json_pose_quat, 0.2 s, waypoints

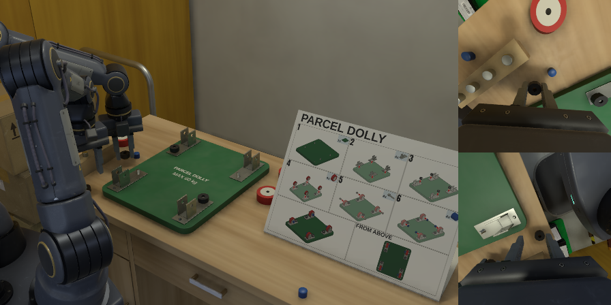R 327 78 822, 0 0 -100, -94 33 0, 46. L 480 111 790, 0 -1 -100, 81 -59 0, 27. Base. Camera -411 -912 1550, 70 52 -50, 59 -81 -2
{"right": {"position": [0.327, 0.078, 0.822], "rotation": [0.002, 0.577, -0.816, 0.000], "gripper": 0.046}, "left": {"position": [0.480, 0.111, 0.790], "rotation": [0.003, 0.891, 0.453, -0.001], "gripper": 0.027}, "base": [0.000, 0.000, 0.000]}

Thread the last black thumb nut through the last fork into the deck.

{"right": {"position": [0.319, 0.097, 0.799], "rotation": [0.000, 0.592, -0.806, 0.000]}, "left": {"position": [0.480, 0.111, 0.789], "rotation": [0.002, 0.894, 0.448, -0.001], "gripper": 0.021}}
